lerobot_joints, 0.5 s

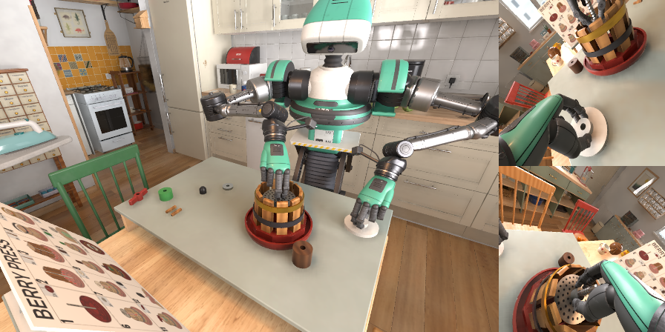R joints 80 40 -77 111 52 -71 47, 508 -37 234, 4 -3 -100, 90 43 2, 16, tips 15 30 124, 24 62 125, 6 60 125, -10 43 56, -22 41 51. L joints 66 76 -83 133 41 -51 50, 409 188 134, 0 0 -100, -94 35 0, 25, tips 15 -28 123, 25 -68 124, 6 -69 124, -10 -41 63, -21 -39 57. Torso joints 278. Base. Camera 1035 132 595, -80 -39 -45, -43 90 -3
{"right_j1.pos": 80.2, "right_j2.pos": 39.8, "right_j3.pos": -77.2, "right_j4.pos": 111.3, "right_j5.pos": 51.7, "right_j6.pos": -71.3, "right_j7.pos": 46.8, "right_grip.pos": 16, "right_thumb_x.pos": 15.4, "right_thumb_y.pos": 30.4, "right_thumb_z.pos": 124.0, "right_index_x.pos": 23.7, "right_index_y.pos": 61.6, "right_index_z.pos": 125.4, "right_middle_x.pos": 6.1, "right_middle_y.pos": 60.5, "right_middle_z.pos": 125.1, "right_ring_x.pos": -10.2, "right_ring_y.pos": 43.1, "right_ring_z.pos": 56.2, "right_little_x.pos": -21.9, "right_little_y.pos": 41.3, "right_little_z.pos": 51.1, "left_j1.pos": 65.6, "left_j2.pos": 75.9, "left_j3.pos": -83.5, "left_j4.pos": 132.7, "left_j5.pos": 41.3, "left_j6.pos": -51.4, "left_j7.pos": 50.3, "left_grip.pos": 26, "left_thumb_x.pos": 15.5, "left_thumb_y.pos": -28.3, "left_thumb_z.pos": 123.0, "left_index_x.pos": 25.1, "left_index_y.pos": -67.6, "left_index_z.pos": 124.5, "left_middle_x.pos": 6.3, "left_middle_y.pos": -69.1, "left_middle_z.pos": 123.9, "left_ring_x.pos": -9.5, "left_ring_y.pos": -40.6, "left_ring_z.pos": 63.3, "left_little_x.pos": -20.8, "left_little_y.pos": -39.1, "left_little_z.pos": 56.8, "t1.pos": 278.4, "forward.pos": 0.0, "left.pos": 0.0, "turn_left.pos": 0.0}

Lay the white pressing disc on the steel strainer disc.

{"right_j1.pos": 79.2, "right_j2.pos": 39.9, "right_j3.pos": -78.8, "right_j4.pos": 111.0, "right_j5.pos": 50.0, "right_j6.pos": -69.5, "right_j7.pos": 47.6, "right_grip.pos": 1, "right_thumb_x.pos": 17.2, "right_thumb_y.pos": 43.9, "right_thumb_z.pos": 120.1, "right_index_x.pos": 22.2, "right_index_y.pos": 52.7, "right_index_z.pos": 122.6, "right_middle_x.pos": 5.9, "right_middle_y.pos": 55.9, "right_middle_z.pos": 123.4, "right_ring_x.pos": -10.3, "right_ring_y.pos": 43.4, "right_ring_z.pos": 55.9, "right_little_x.pos": -21.0, "right_little_y.pos": 41.5, "right_little_z.pos": 51.8, "left_j1.pos": 65.3, "left_j2.pos": 75.6, "left_j3.pos": -83.7, "left_j4.pos": 132.3, "left_j5.pos": 41.0, "left_j6.pos": -51.2, "left_j7.pos": 50.4, "left_grip.pos": 11, "left_thumb_x.pos": 18.1, "left_thumb_y.pos": -50.1, "left_thumb_z.pos": 116.3, "left_index_x.pos": 22.2, "left_index_y.pos": -56.2, "left_index_z.pos": 122.2, "left_middle_x.pos": 5.7, "left_middle_y.pos": -57.8, "left_middle_z.pos": 121.2, "left_ring_x.pos": -10.0, "left_ring_y.pos": -40.5, "left_ring_z.pos": 58.2, "left_little_x.pos": -20.6, "left_little_y.pos": -39.1, "left_little_z.pos": 53.7, "t1.pos": 280.1, "forward.pos": 0.0, "left.pos": 0.0, "turn_left.pos": 0.0}
